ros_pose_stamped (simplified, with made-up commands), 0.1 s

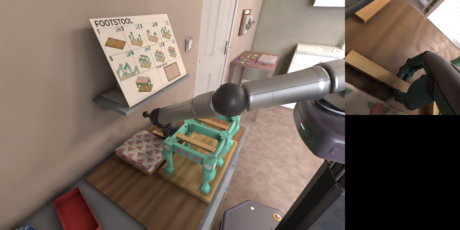R 650 -69 26, 0 0 -100, -21 -98 0, 21, tips 16 30 123, 23 66 125, 6 66 124, -10 40 60, -21 40 54. Base. Camera 375 610 659, 30 -78 -55, -93 -36 1
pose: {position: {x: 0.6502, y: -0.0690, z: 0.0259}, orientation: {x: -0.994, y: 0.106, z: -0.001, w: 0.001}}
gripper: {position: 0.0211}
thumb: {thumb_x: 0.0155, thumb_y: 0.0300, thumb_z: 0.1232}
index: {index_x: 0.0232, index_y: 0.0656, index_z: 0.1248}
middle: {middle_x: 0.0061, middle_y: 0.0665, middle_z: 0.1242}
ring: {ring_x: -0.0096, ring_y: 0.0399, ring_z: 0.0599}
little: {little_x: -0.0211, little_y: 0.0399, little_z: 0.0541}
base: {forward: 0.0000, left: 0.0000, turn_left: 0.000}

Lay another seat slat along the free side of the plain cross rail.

pose: {position: {x: 0.6502, y: -0.0689, z: 0.0258}, orientation: {x: -0.994, y: 0.106, z: -0.001, w: 0.001}}
gripper: {position: 0.0061}
thumb: {thumb_x: 0.0165, thumb_y: 0.0440, thumb_z: 0.1193}
index: {index_x: 0.0222, index_y: 0.0577, index_z: 0.1229}
middle: {middle_x: 0.0061, middle_y: 0.0595, middle_z: 0.1223}
ring: {ring_x: -0.0096, ring_y: 0.0409, ring_z: 0.0573}
little: {little_x: -0.0212, little_y: 0.0409, little_z: 0.0516}
